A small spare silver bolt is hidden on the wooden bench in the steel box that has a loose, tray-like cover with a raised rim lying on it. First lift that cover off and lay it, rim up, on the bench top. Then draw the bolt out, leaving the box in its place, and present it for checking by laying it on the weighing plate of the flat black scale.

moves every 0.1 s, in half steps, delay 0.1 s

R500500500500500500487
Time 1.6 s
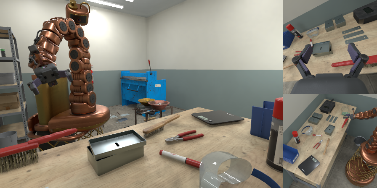C510 R427512375561531427421532448096e388447460

R518508500505500505500
R547522502511498514469
R573532505515498521500e542492497
R585538507517498525500e552490493
R591540508520498527475e580490492
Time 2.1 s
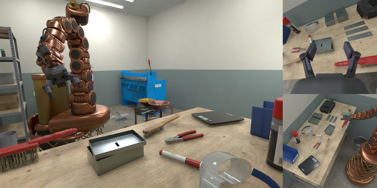C510 R440518375557545431418526449067e396445459

R595542507522498528500e604490491
R593540507522500528483e604492491
R583534507517500525500e601498493
R573526505513500522500e611506506
R568524504512500520493e626516515
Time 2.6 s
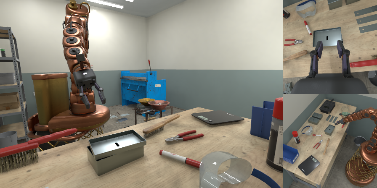C510 R463528377545568442414516452041e423445457

R568530504514498520500e626528515
R570530504514498520500e613536511
R573532505514498520496e599542506
R581534508517498521500e589544496
R581536506519498523500e576542484
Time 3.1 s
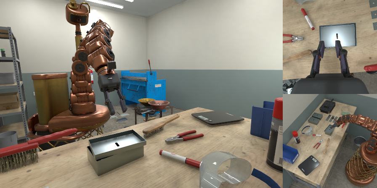C510 R483537378530583454412505452030e454455460

R568528504516498519500e557538480
R547522502511498512500
R521514502505498505500
R506502499
hold
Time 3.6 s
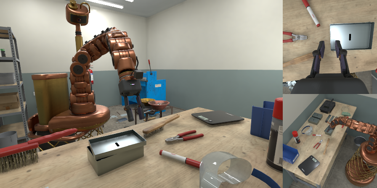C510 R493541379521590461413499451030e463462457

hold
R503518493500500500496
R505536487500500500493
R507546482
R505544485
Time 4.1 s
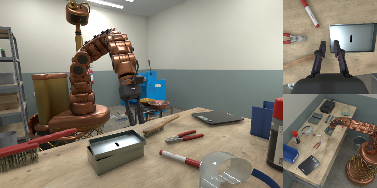C510 R494547377521590461413500451023e464465453

R506540489
R504530491
R503516493
R501510496
R502504498
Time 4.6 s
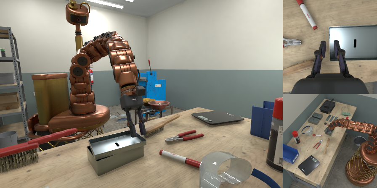C510 R495555375521590461413500451023e466469449

hold
R500500500502500500477
hold
R500500498500500500500
hold
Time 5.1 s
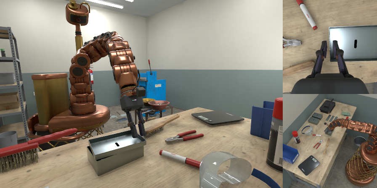C510 R496555374521590462413500451009e466469449

R500500500
hold
hold
hold
R500498500
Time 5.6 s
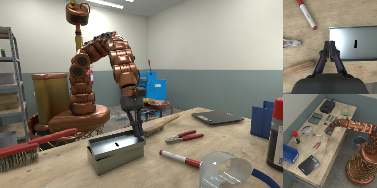C510 R496555374521590462413500451001e466469449

R500484500
R500468500
R500458500
R500458500
R500472500
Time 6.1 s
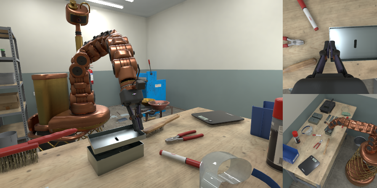C510 R495547374522590462413500451001e464466451

hold
hold
hold
hold
R487498527498496500500
R474498554498494500500
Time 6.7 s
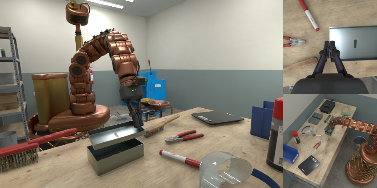C510 R495546375522590462413500451001e463464452

R465496579500492502500
R461496588501490504500e480466570
R458498592501490504500
R461512588501490504500
R469530570501492504500
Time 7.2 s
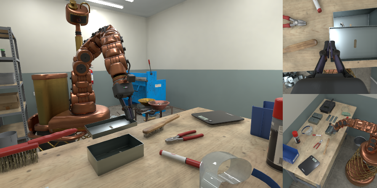C510 R485546396526589463417501444001e456456469

R476548550
R488562529502498502500
R494566511500498502500
R498556502
R498542502
